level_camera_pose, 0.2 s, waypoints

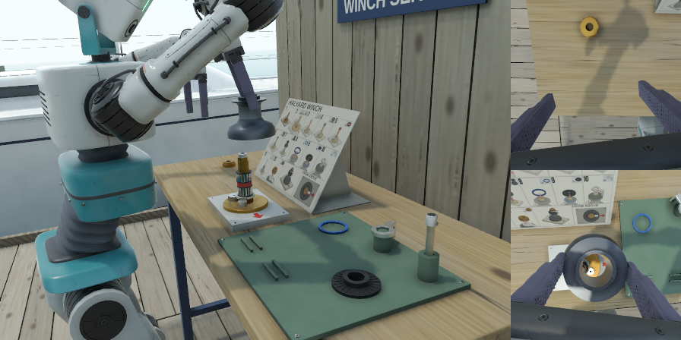R -20 130 1057, 31 95 5, 17 0 -99, 90. L -225 210 1511, 0 100 0, 51 0 -86, 128. Base. Camera 429, -1 28 96, 100 5 0
R495532514531595505517500401090 L444553628500600500551500414128 B500500500

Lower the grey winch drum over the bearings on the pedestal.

R489541520530595505517500401081
